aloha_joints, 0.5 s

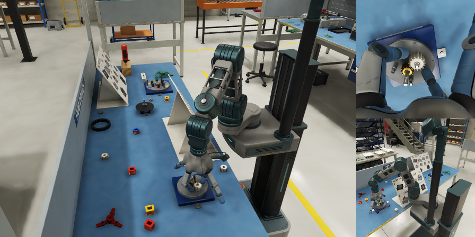R joints -37 -12 16 115 0 49 19, 417 362 911, 0 0 -100, 87 50 0, 43, tips 0 -31 157, 120 0 142, 0 31 157, -119 0 143. Torso joints 579. Base. Camera 637 1058 1656, -18 -83 -53, -98 21 0
[-0.652, -0.204, 0.272, 2.014, -0.006, 0.857, 0.338, 0.27, 0.000, -0.031, 0.157, 0.120, 0.000, 0.142, 0.000, 0.031, 0.157, -0.119, 0.000, 0.143, 0.579, 0.000, 0.000, 0.000]

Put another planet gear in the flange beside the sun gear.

[-0.652, -0.203, 0.233, 1.994, -0.007, 0.914, 0.339, 0.31, 0.000, -0.034, 0.157, 0.123, 0.000, 0.139, 0.000, 0.035, 0.157, -0.124, 0.000, 0.138, 0.579, 0.000, 0.000, 0.000]
